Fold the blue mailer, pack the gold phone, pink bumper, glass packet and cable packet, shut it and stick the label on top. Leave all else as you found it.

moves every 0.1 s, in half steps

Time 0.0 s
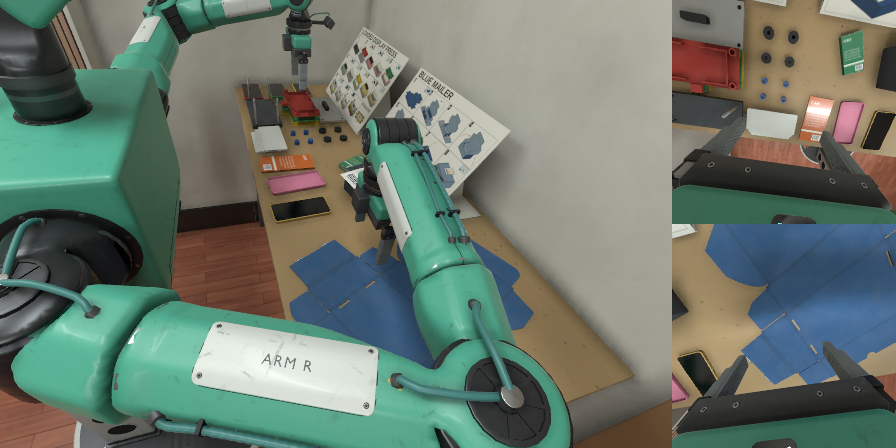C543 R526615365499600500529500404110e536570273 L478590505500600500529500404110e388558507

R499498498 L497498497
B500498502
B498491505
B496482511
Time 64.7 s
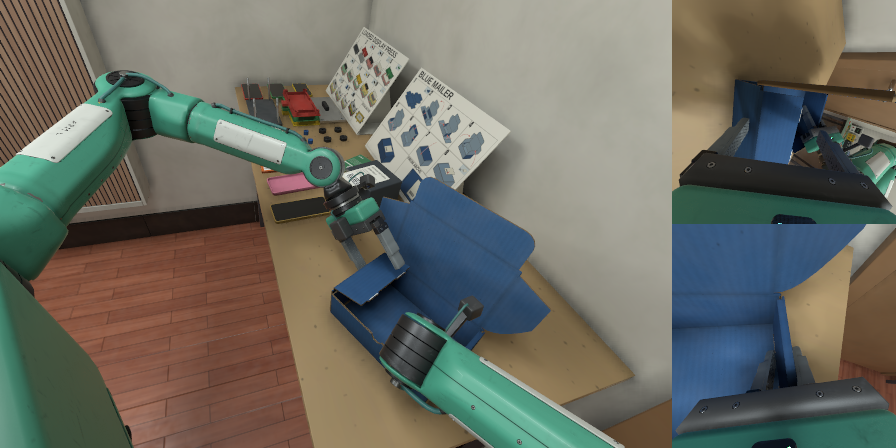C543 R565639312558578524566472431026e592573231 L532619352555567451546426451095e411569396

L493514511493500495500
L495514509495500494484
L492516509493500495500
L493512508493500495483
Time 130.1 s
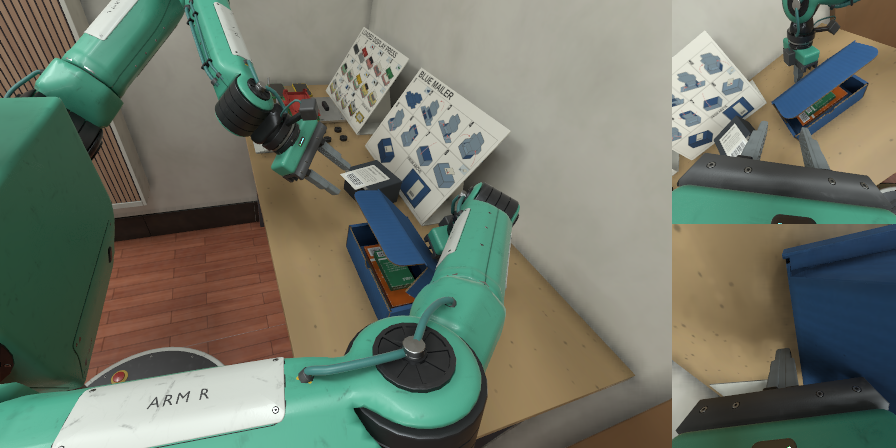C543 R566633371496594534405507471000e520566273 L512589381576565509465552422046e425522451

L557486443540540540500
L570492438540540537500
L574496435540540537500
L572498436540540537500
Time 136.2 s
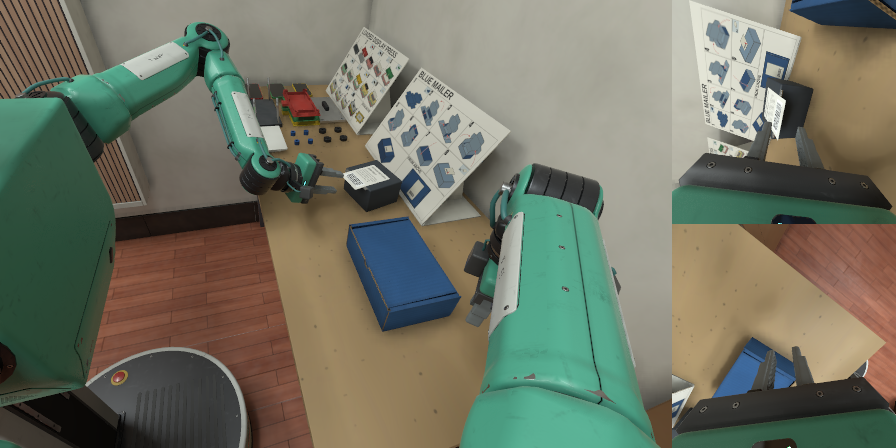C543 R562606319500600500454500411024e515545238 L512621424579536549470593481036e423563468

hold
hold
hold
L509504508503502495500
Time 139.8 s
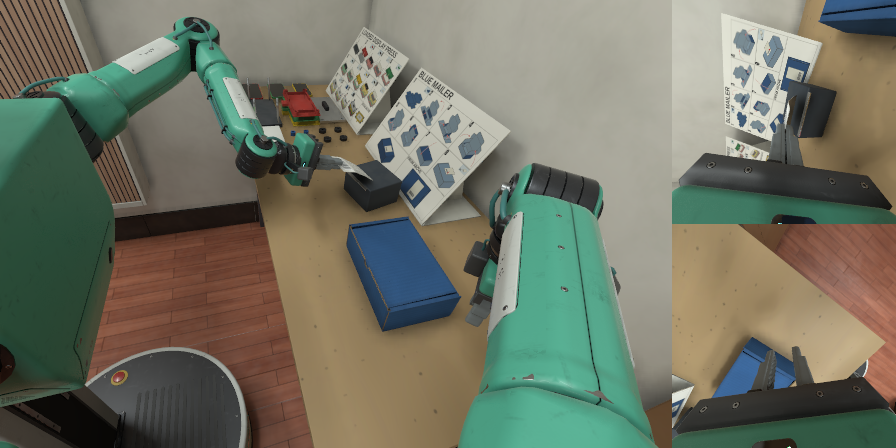C543 R562606319500600500454500411024e515545238 L511607424581531550474595484000e418561470

hold
hold
hold
L504490479500502500500
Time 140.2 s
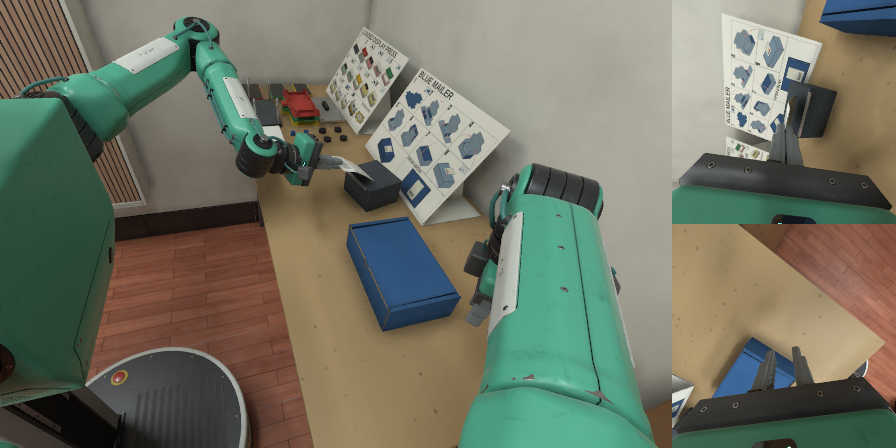C543 R562606319500600500454500411024e515545238 L512607424581531550474595484000e418561470

L513480456500506500500
L523470427500508500500
L531464411500510500500e580474456
L535474397500510500500e592476448
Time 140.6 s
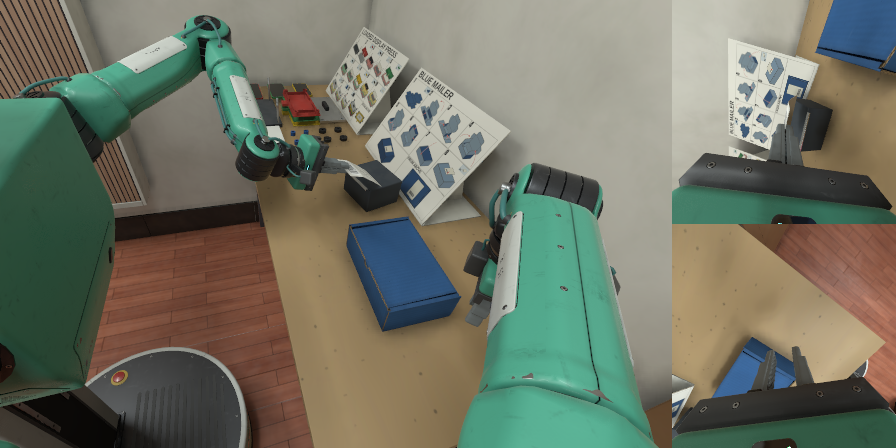C543 R562606319500600500454500411024e515545238 L516602412583531545473595485000e429558465

L535488394500512500500e595488439
L535502391500512500500e592498438
L535504394500512500500e587498432
L535506391499512498500e584504426
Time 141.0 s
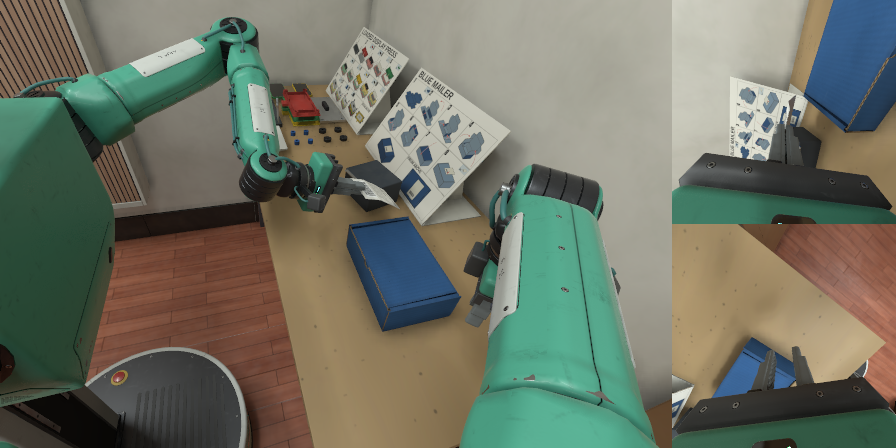C543 R562606319500600500454500411024e515545238 L524601389587531538471595488000e448555451

L537506393500512500500e577506427
L537506393500512500500e572512424
L535504397500512500500e563510423
L531510408500512500500e553512429
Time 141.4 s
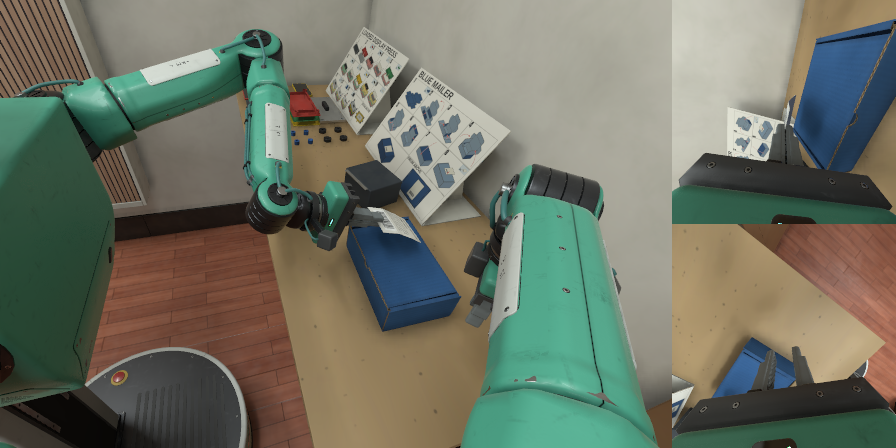C543 R562606319500600500454500411024e515545238 L532603367590531531470595490000e463557435

L530514426499510498500e540514444
L523524458
L516530487
L507534499
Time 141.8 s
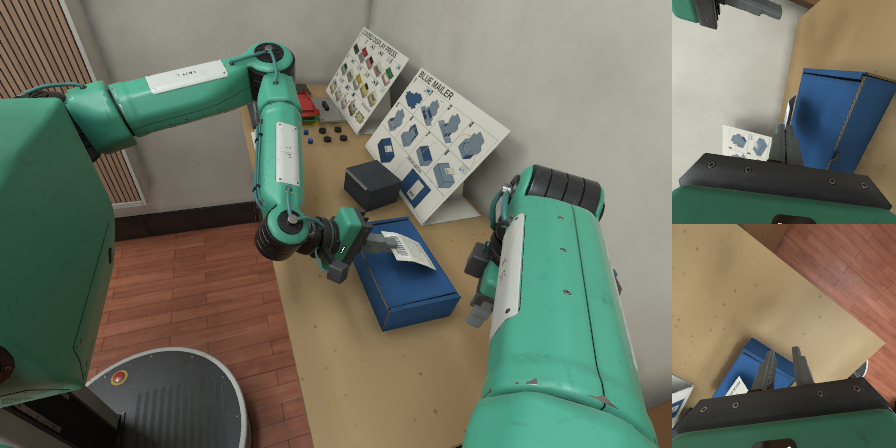C543 R562606319500600500454500411024e515545238 L538608357591531528470595491000e470560427

R497498503500498500500 L498536501
R496500514500492500500 L492536499
R492504532500484500500 L486532499
R489508563500470500500e510504556 L486530499
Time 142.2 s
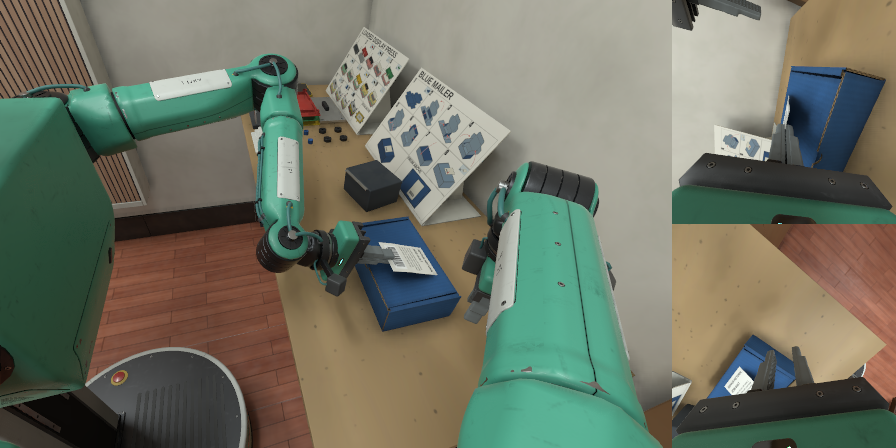C543 R561606322500600500459500409024e516546241 L537615357591531527471595491000e471566427

R485510587500456500500 L489526499500500500510
R482512602499448498500 L492516499500500500509
R480514606499446498500
R482514608500444500500
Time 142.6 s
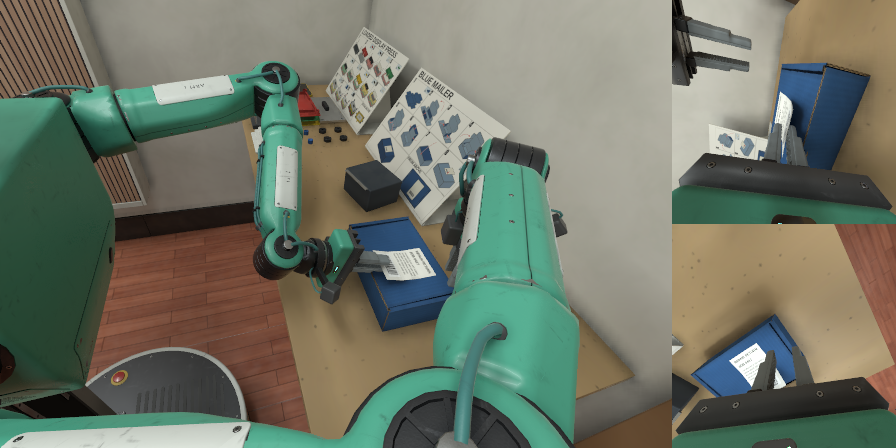C543 R559609342500600499493499400024e518548258 L536619356591531527470595491008e471568426

R482516605500446500500 L494496499
R484530588502456499500 L483494495e502492496
R487546567502466499500 L471494493
R494550533502480499500 L463492489
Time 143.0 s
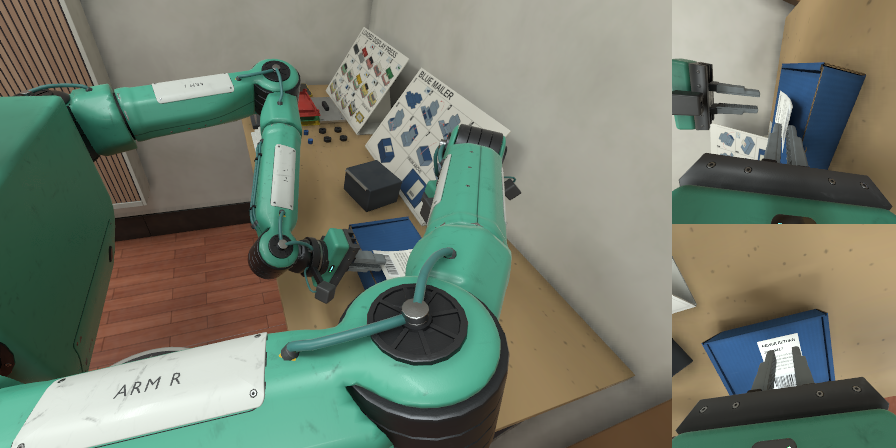C543 R556616360500600500526500403024e518553275 L533619356591531527471595491008e472567425

R496546511 L459498487500500500492
R499534498 L453512484
R497526497 L451530483
R499522498 L470540491
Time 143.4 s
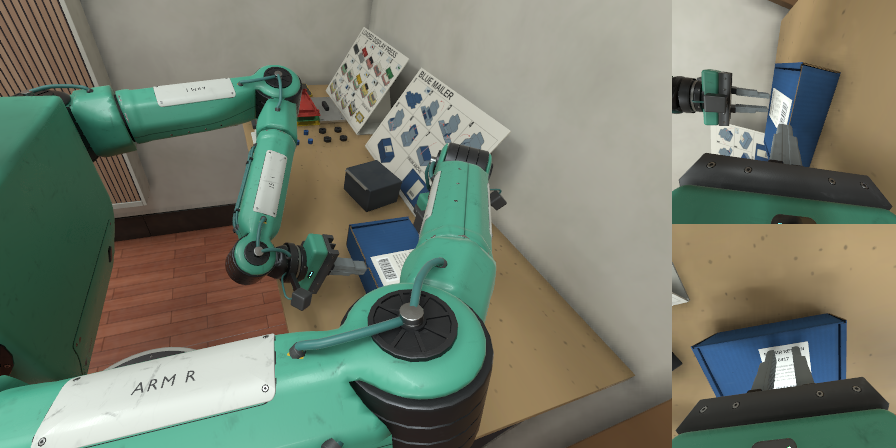C543 R555624362500600500529500404024e519558276 L524622353591531527471595491000e473570424

R500520500 L494542499e506524488
R500512500e499506508 L514526504
L519510505
L515500506
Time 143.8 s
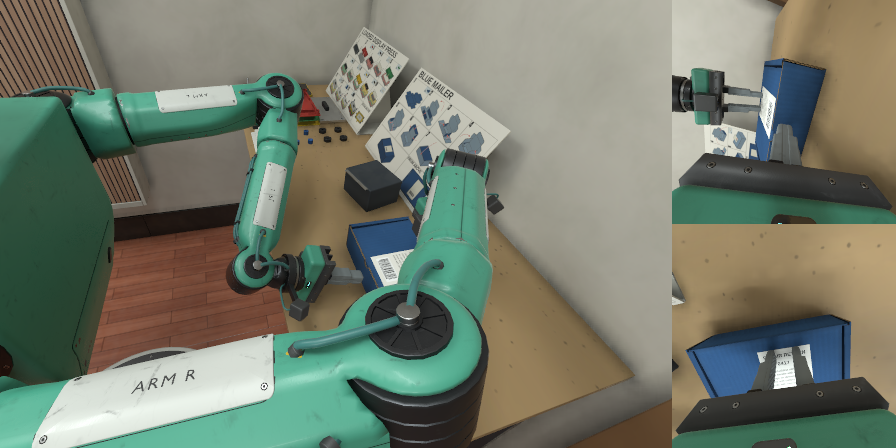C543 R556626362500600500529500404024e519558277 L525627353591530527471595491000e473573422

hold
L500498500
hold
R496508498
R483508495
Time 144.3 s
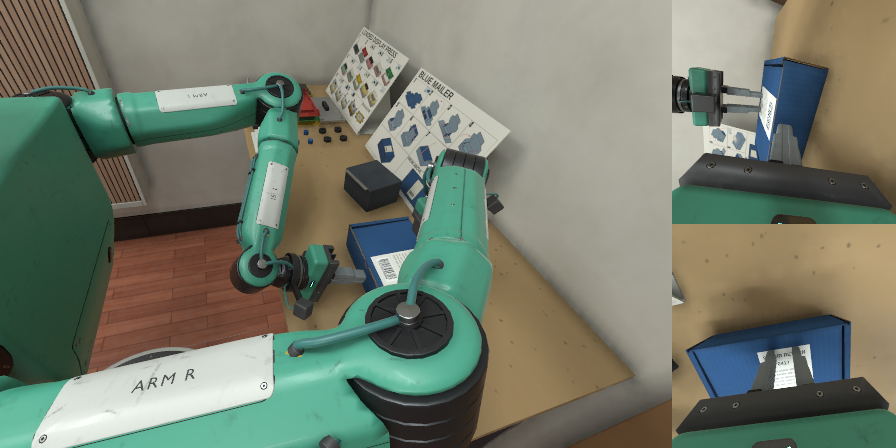C543 R556626362501600500529500404024e519558277 L526628354591531527471595491000e473573423

R468508490
R455510485
R449510485
R445512486
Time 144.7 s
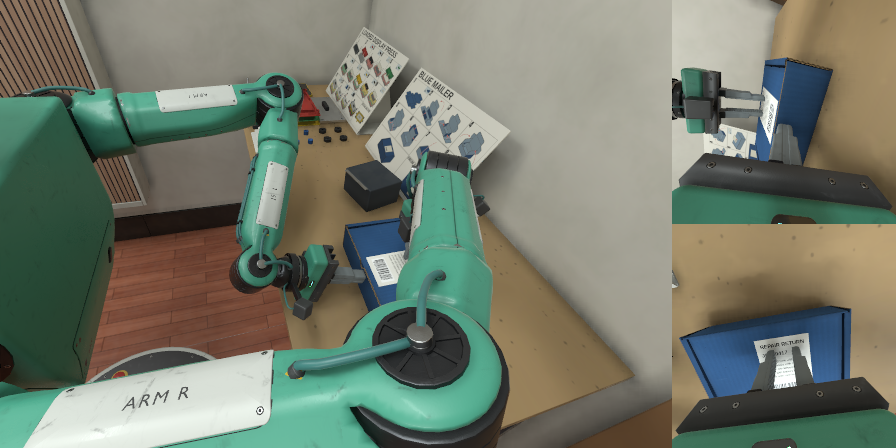C543 R548626359502600500529500404024e519556272 L526627354591531527470595491000e473573423

R446512484
R445512483
R445512483
R446512484
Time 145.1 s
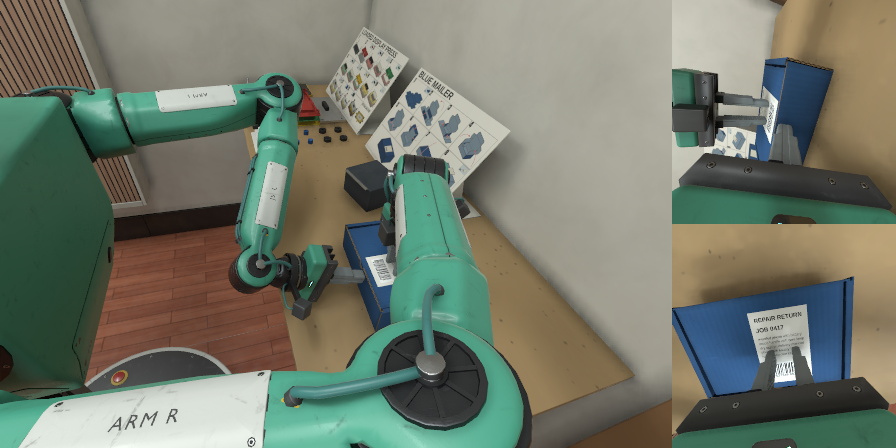C543 R538626356502600500529500404024e519555267 L525628354591531527470595491000e473573423

R454512488
R470512491
hold
hold
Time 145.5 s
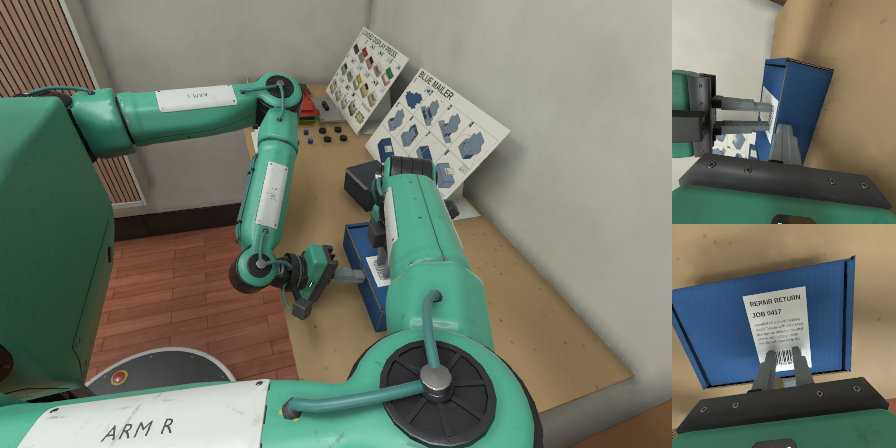C543 R534626355502600501529500404024e519554264 L525627354591531527471595491000e473573423

hold
R490488498 L480488498500500500540
R492464493498502504540e496482498 L460474502498498504540
R496438473500502503540e493466472 L451458529488496517540
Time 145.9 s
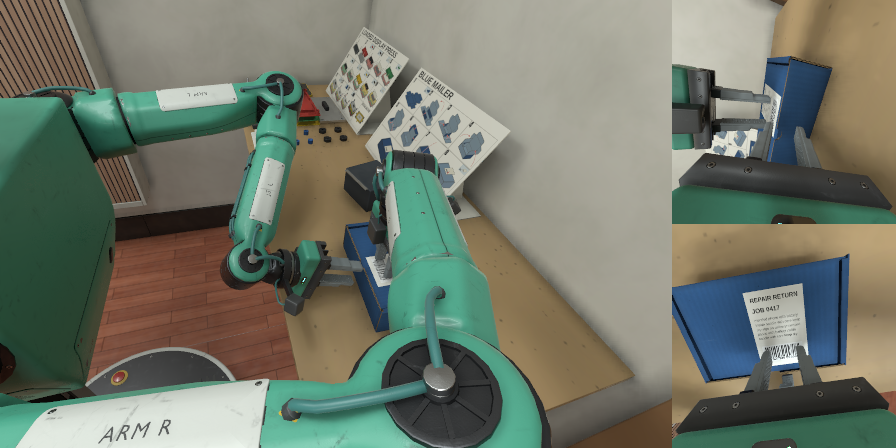C543 R534622354501600500529499404047e519552264 L521625354590534527468594489043e473572424

R496426447501500502540 L454448561477492529528
R494434423500500500540 L457442581471490537500
R494448407500500500524 L463442584470490540540e405460608
R495456399 L471442585473490537500e400460599
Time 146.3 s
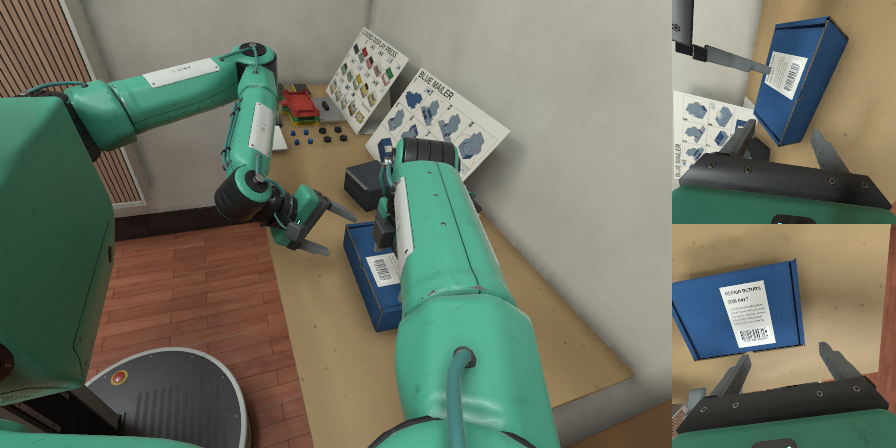C543 R533610338501600500529500404100e517545249 L513613371576561523447579469092e458565444

R496456397 L476440584477488535500e402464585
R495456399 L478436584477488535500e403468571
R496456400 L484436585479486535500
R494458404 L486436584481486534500
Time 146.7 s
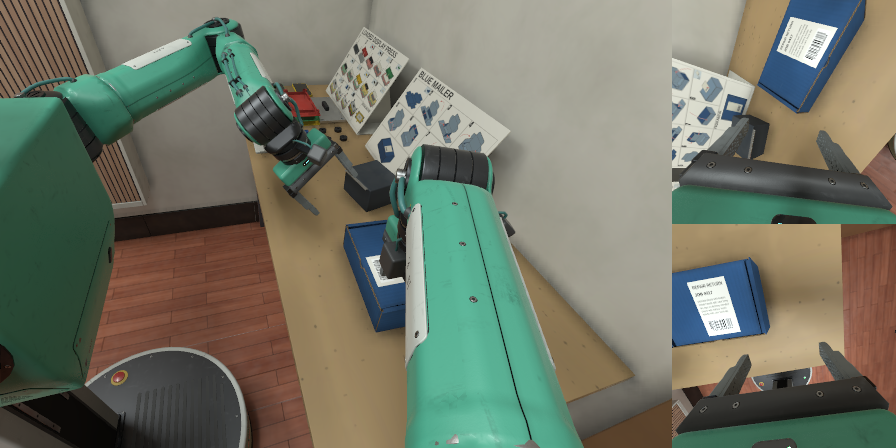C543 R532601317501600501529500404100e512543228 L509600388556581518433557452100e438558460

R495464411e469494427 L488440577482488532500
R497474436 L491454562485492525500
R498482460 L493470542490494519500
R499490483 L496486521
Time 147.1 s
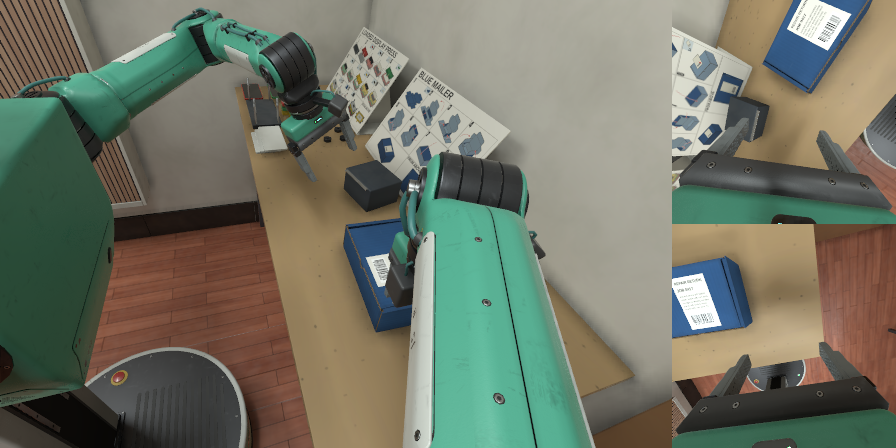C543 R532596305500600501529500404100e506542216 L507592400541591512428540443100e428555465

L498494507
L497498500
hold
hold
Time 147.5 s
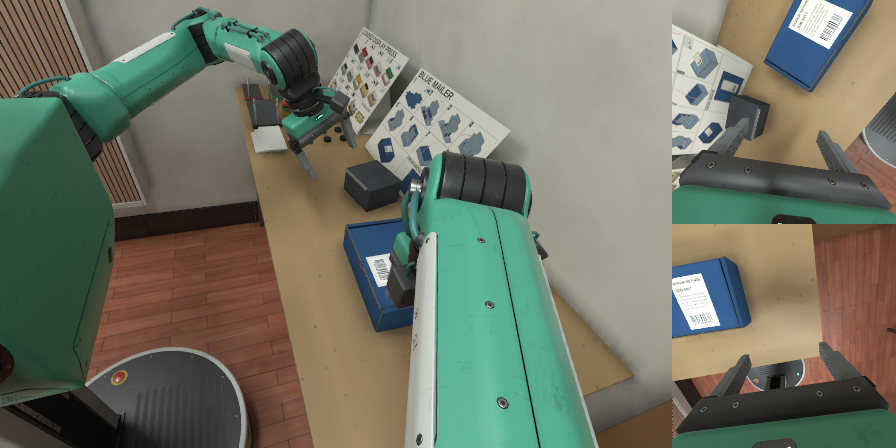C543 R532596305500600500529500404100e506542215 L507591400541591512428540443100e427555465

hold
hold
hold
hold
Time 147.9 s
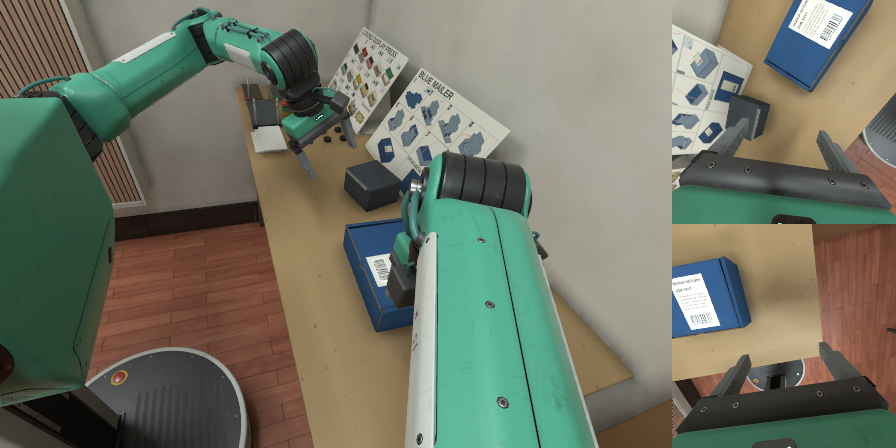C543 R532596305500600500529500404100e506542215 L507591400541591512428540443100e427555465

hold
hold
hold
hold
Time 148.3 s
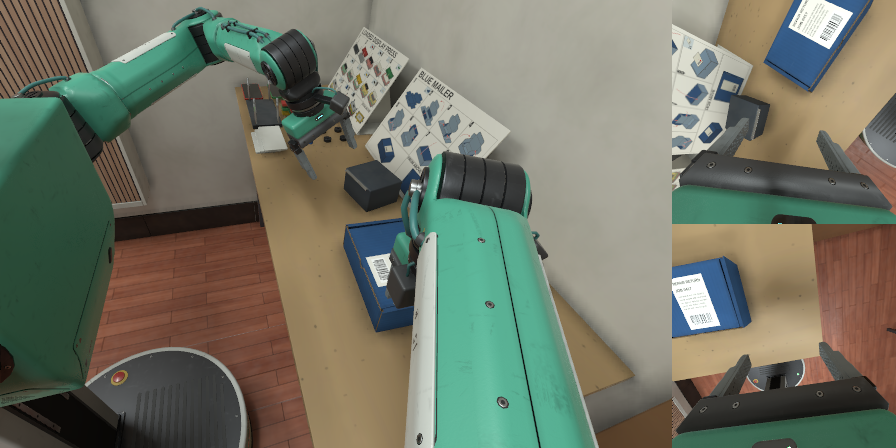C543 R532596305500600500529500404100e506542215 L507591400541591512428540443100e427555465

done
